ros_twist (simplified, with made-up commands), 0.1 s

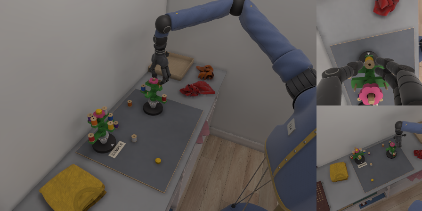R 756 -500 209, -3 1 -100, -86 51 3, 32, tips 0 -28 176, 15 26 178, -15 26 178. Base. Camera 595 651 987, 10 -75 -65, -98 -17 4

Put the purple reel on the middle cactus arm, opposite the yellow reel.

twist: {linear: {x: 0.007, y: 0.084, z: 0.171}, angular: {x: 0.00, y: 0.00, z: 0.00}}
gripper: {position: 0.032}
thumb: {thumb_x: 0.000, thumb_y: 0.000, thumb_z: 0.000}
index: {index_x: 0.000, index_y: 0.000, index_z: 0.000}
middle: {middle_x: 0.000, middle_y: 0.000, middle_z: 0.000}
cmd_vel: {linear: {x: 0.000, y: 0.000}, angular: {z: 0.00}}
